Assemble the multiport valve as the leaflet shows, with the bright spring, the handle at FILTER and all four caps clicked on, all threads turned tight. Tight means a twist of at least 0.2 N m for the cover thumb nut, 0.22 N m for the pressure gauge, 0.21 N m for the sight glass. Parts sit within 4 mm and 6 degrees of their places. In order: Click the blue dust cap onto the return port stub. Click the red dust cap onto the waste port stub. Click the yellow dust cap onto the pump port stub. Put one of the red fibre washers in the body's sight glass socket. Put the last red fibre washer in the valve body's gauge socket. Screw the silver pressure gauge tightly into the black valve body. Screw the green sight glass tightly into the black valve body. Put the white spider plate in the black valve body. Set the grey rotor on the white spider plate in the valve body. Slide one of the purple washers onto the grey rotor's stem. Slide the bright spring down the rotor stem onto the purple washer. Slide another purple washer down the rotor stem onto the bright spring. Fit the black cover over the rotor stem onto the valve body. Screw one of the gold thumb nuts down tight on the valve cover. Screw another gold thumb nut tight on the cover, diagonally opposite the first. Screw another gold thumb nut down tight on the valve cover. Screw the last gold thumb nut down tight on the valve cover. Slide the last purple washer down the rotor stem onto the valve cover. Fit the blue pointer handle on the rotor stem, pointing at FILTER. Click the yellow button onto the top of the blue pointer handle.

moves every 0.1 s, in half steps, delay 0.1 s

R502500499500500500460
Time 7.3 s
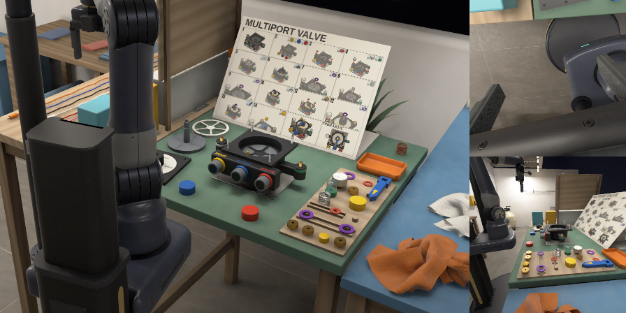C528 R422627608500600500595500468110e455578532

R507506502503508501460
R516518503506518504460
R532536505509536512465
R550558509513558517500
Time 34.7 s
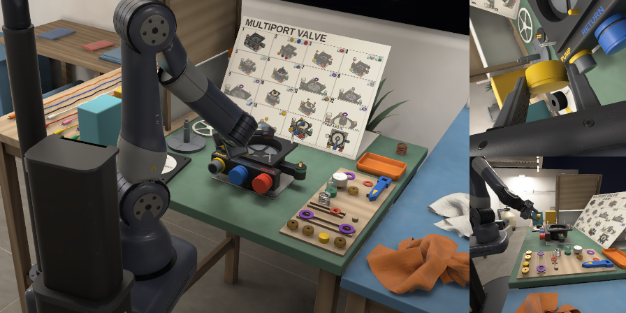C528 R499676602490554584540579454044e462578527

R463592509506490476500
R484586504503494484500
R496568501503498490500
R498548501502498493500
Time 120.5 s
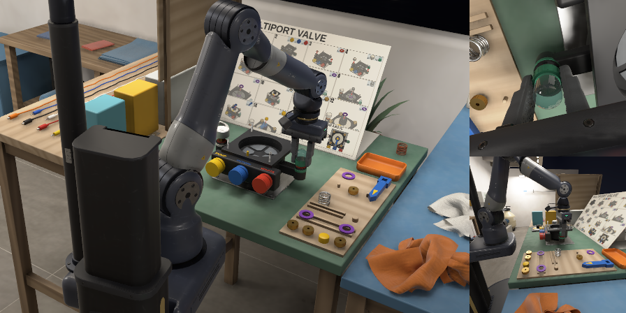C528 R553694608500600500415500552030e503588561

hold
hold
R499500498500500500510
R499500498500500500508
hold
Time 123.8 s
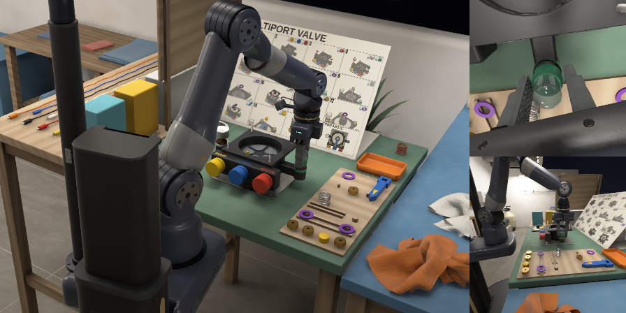C528 R553694608500600500529500596038e503588562

R499500498500402500500
R500500500500420500462
R500500500500454500500
hold
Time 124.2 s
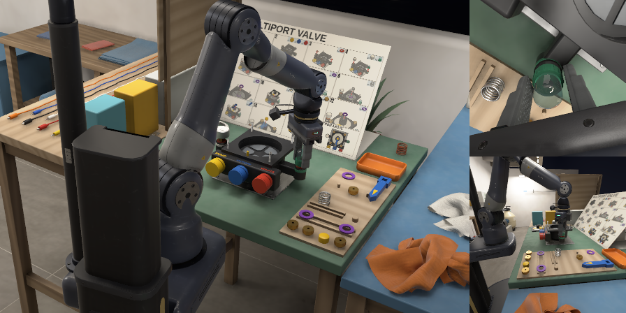C528 R553694608500600499458501591037e503588562

hold
R499500498500508500500
R499500498500546500500
R499500498500588500500
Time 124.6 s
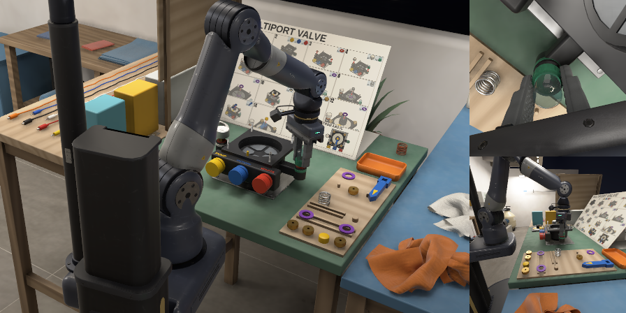C528 R553694608500600499453501589031e503588562

R499500498500608500500
R499500498500612500500
R499500498500614500500
R500500500500612500500
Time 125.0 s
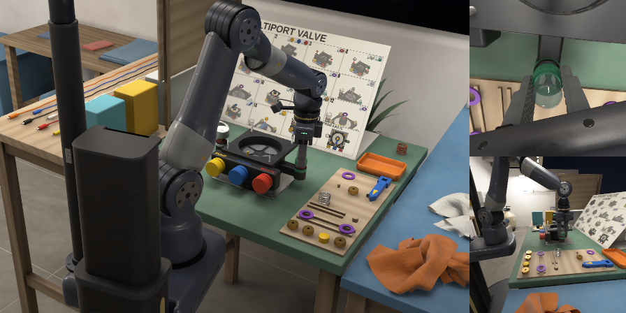C528 R553694608500600500526500597031e503588562

R500500500500610500500
R500500500500612500500
R500500500500612500500
R500500500500612500500
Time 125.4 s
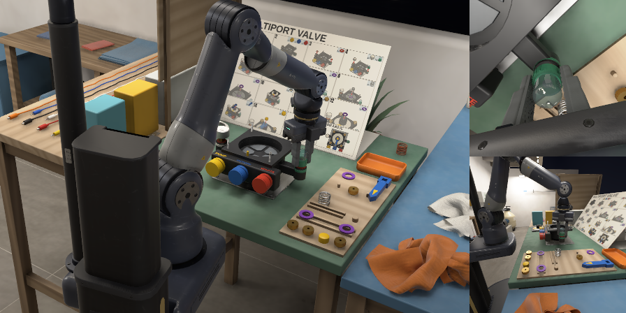C528 R553694608500600500590501545031e503588562

R500500500500614500500
R500500500500614500500
R500500500500612500500
R500500500500612500500
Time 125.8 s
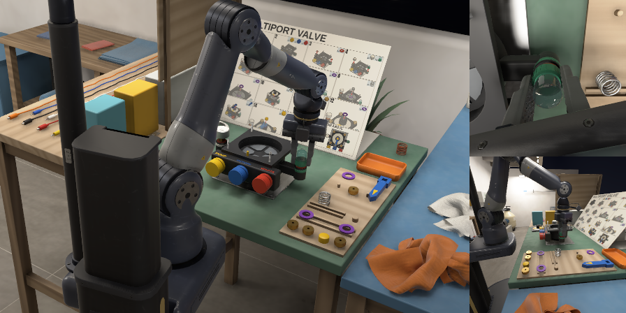C528 R553694608500600500593500463031e503588561

R500500500500612500500
R502500499500612500500
R502500499500612500500
R502500499500612500500
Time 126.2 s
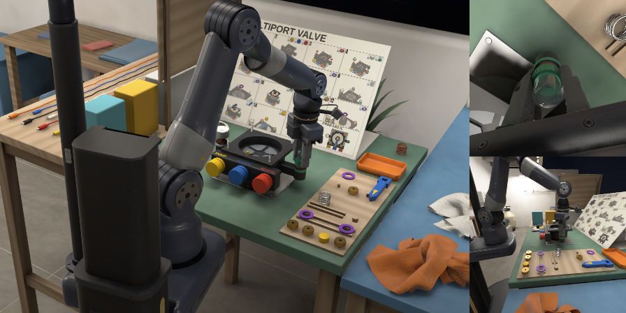C528 R553694608500600500534500406031e503588561

R502500499500612500500
R502500499500612500500
R502500499500612500500
R501500497500610500500
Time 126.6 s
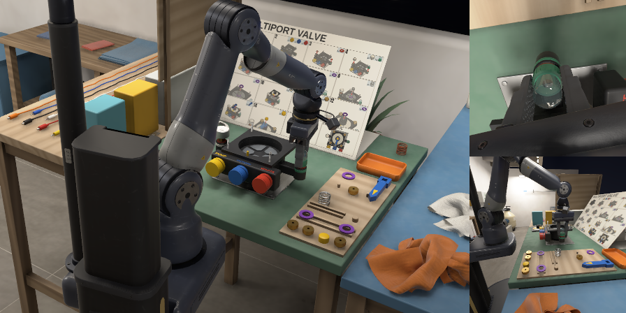C528 R553694608500600500451500413031e503588561

R501500497500612500500
R501500497500612500500
R501500497501612502500
R501500497501610502500
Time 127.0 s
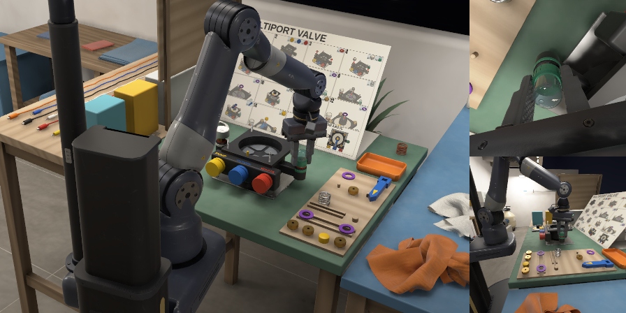C528 R553694609500600500403500478031e503588561

R501500497500598500500
R499500498500580500500
R499500498501548502500
hold
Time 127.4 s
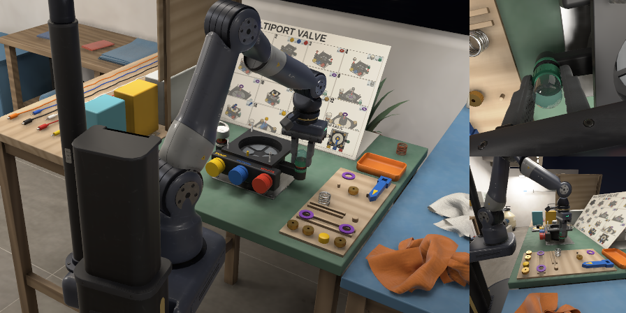C528 R553694608500600500413500549031e503588562

hold
R499500498500500500510
R499500498500500500507
hold
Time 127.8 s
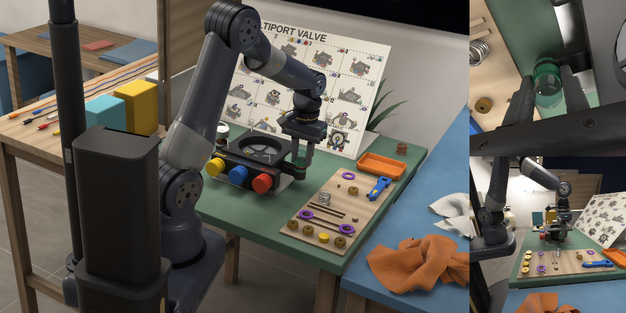C528 R553694608501600500416501555033e503588562

hold
R499498498501492502500
R500498500501452502500
R500498500500410500500
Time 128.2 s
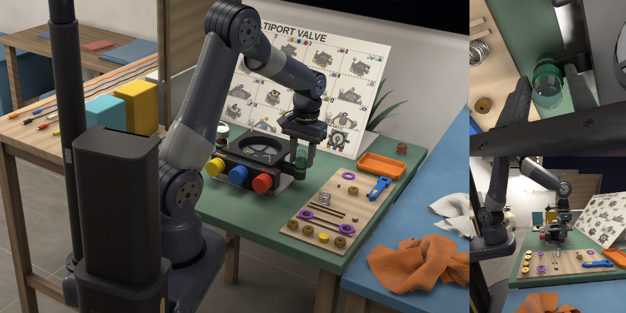C528 R553694608500600500415500553038e503588561

R500500500500392500500
R499500498500390500500
R499498498500388500500
R499498498502388499500
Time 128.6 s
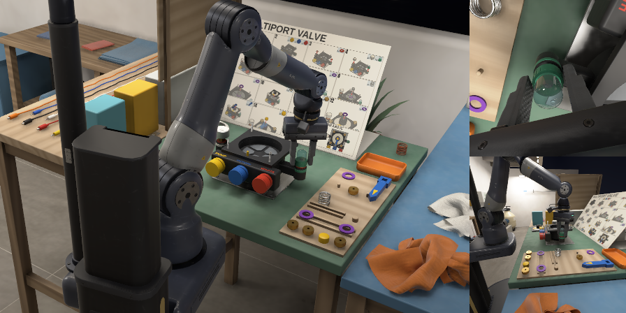C528 R553694608500600500402500481038e504588562

R500500500502388499500
R500500500500388500500
R499498498500390500500
R499498498500388500500
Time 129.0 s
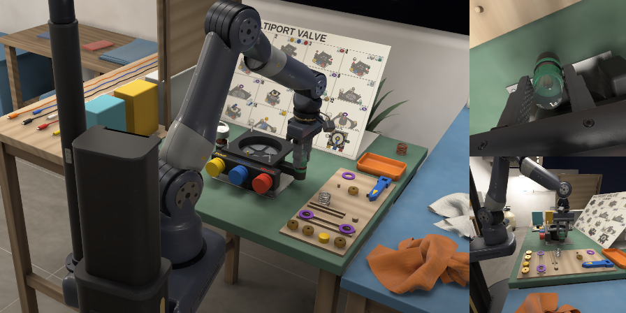C528 R553694608500600500449500414038e503588562

R499500498500388500500
R500500500500388500500
R500500500500388500500
R499498498500388500500
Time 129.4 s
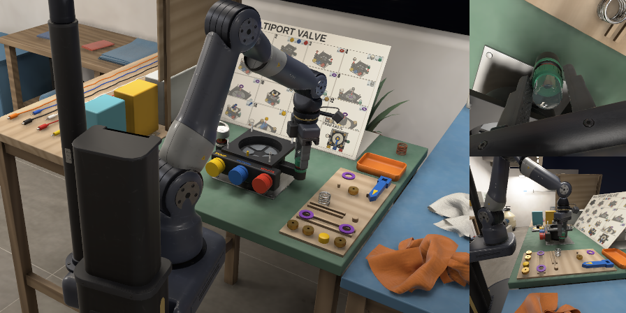C528 R553694608500600500531500405038e503588561

R499498498500388500500
R499498498500388500500
R500500500500390500500
R500500500500388500500
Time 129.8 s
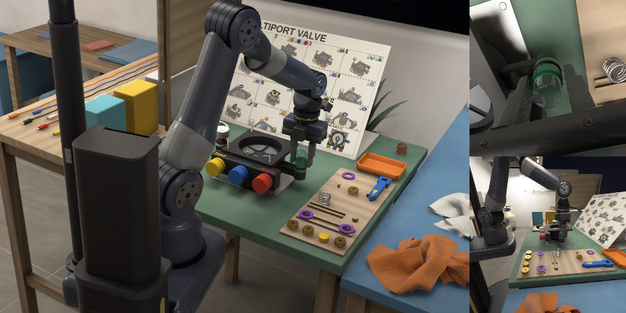C528 R553694608500600500592500460038e503588561

R500500500500388500500
R499498498500388500500
R499498498502390499500
R499500498502388499500
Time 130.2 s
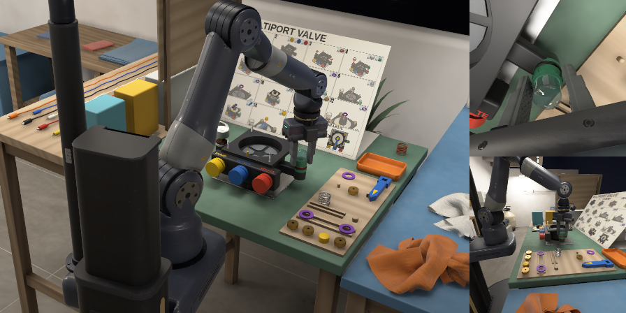C528 R553694608500600500591501542038e504588562

R499500498500388500500
R500500500500388500500
R500498500500388500500
R499498498500390500500
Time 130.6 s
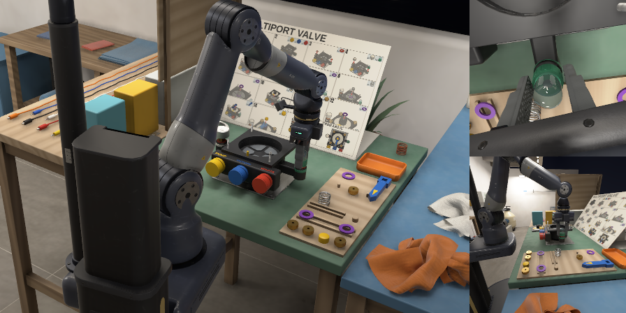C528 R553694608499600500529500596038e504588562

R499498498502400499500
R500500500502420499462
R500500500500454500500
R499500498500484500500
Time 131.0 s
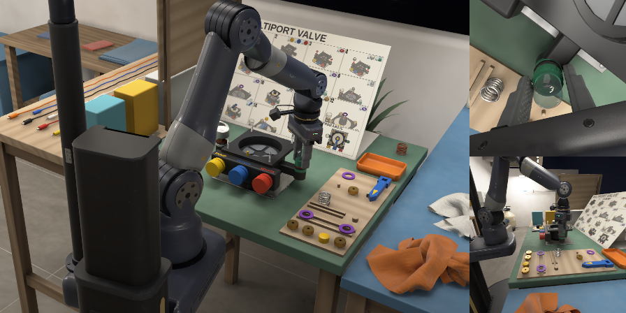C528 R553694608500600500457500591035e503588561

hold
R499498498500508500500
R499498498500548500500
R499498498500590500500
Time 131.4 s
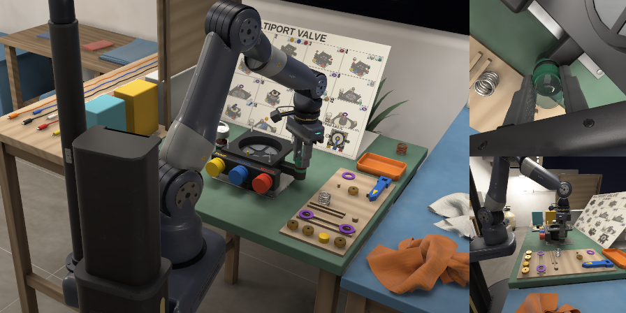C528 R553694608500600500453500588029e503588561

R499498498500608500500
R499498498500612500500
R499498498500614500500
R500498500500612500500
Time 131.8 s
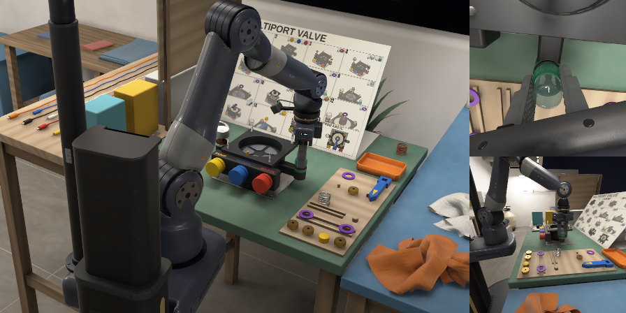C528 R553694608500600500526500597029e503588561

R500498500500614500500
R500498500500610500500
R500498500500610500500
R500498500500612500500
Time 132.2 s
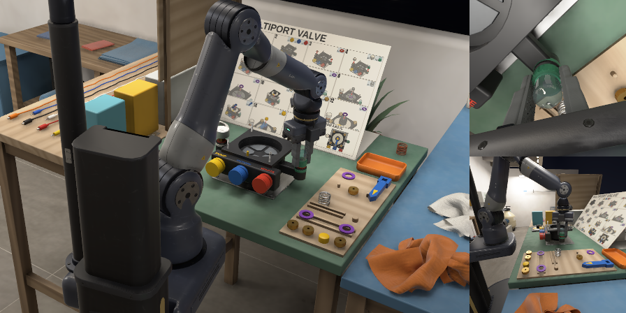C528 R553694608500600500589500545029e503588561

R500498500500614500500
R500498500500612500500
R500498500500614500500
R500498500500614500500
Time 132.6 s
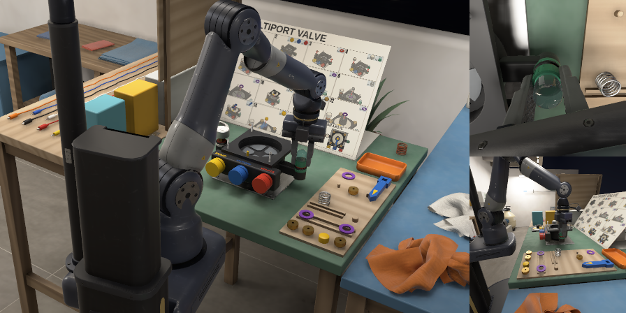C528 R553695608500600500593500463029e503588562

R500498500500612500500
R500498500500612500500
R502498499500612500500
R502498499500612500500
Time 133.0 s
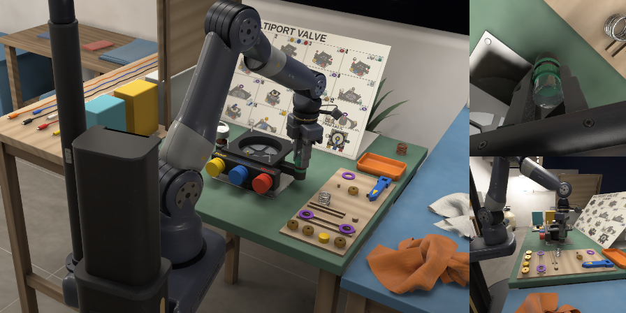C528 R553695608500600500534500406029e503588562

R502498499500612500500
R502498499500612500500
R502498499500612500500
R502498499500614500500
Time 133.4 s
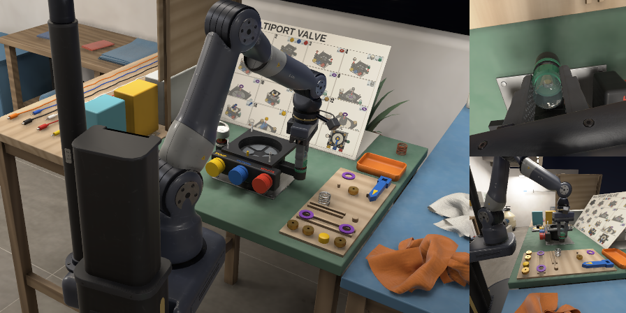C528 R553695608500600500452500412029e503588562

R501498497500612500500
R501498497500612500500
R499498498500612500500
R499498498500612500500
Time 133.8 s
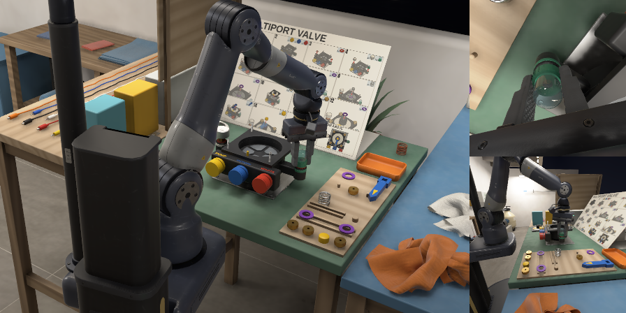C528 R553695608500600500403500477029e504588562

R499498498500600500500
R499498498500580500500
R499498498500548500500
hold
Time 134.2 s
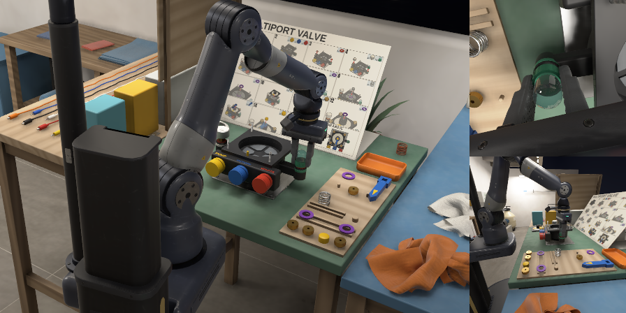C528 R553695608500600500412500548029e504588562

hold
hold
R499498498500500500510
R499498498500500500509
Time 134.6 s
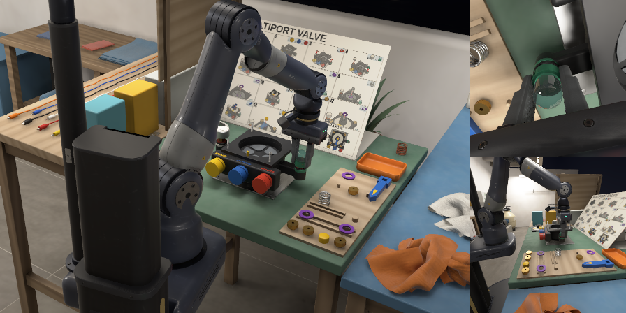C528 R553695608500600500416500555029e504588562

hold
hold
R500500500500476500500
R500500500500434500500
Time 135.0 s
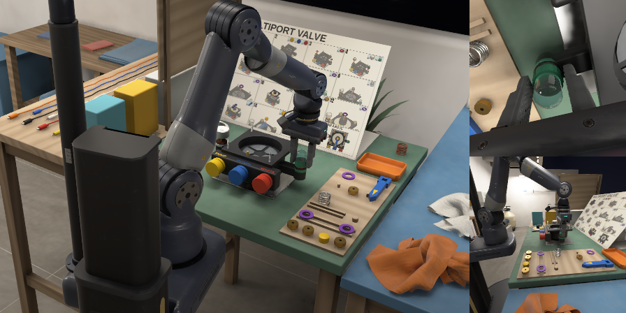C528 R553695608500600500416500555038e504588562

R500500500500404500500
R499500498500394500500
R499498498500394500500
R499498498502396499500
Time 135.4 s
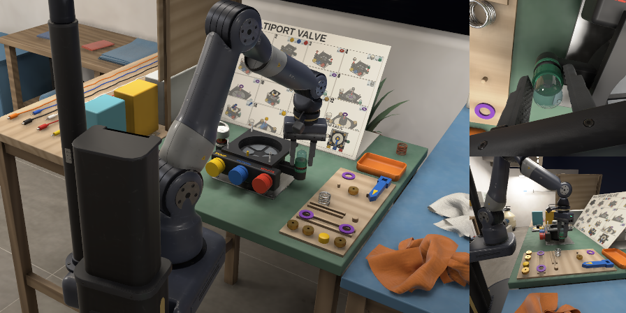C528 R553695608500600500400500495038e504588562

R500498500502394499500
R499500498500394500500
R499500498498394501500
R499500498500394500500
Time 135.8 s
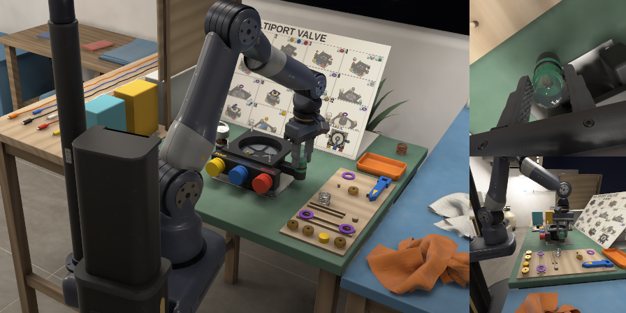C528 R553695608500600500434500425038e503588562

R500498500500394500500
R500498500500394500500
R500500500500392500500
R499500498500394500500
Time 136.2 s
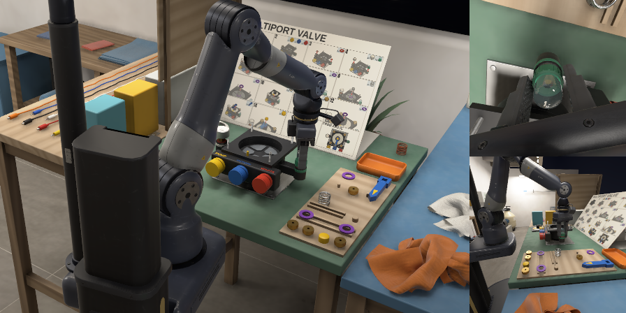C528 R553695608500600500508500400038e503588562

R499500498500402500500
R499498498500416500500
R499498498500440500462
R499498498500472500500
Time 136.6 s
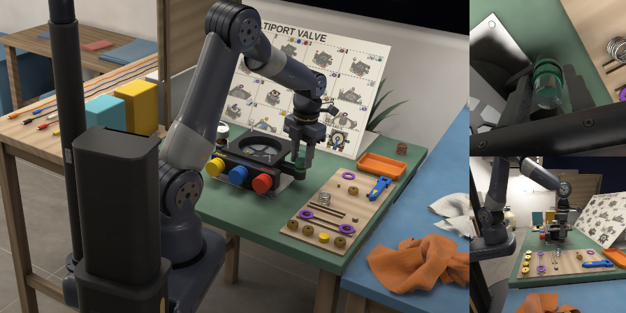C528 R553695608500600500572500431038e503588562

R500500500
hold
R500500500500526500500
R500500500500568500500
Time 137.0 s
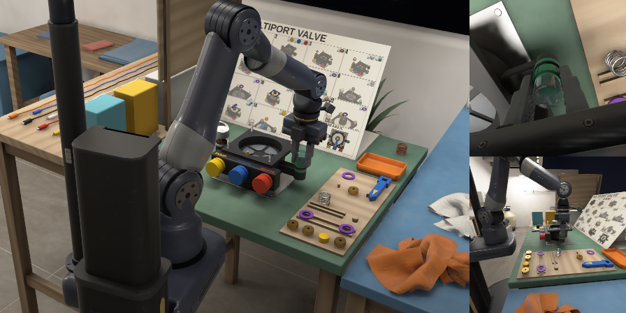C528 R553695608500600500581500441030e503588562

R500500500500596500500
R500500500500604500500
R500500500500608500500
R500500500500606500500
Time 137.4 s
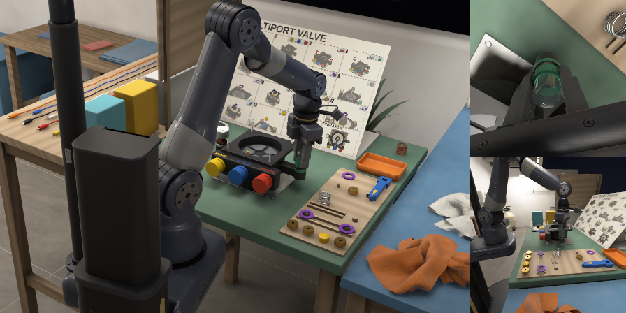C528 R553695608500600500530500405030e503588562

R502500499500606500500
R502500499500608500500
R501500497500606500500
R499500498500606500500
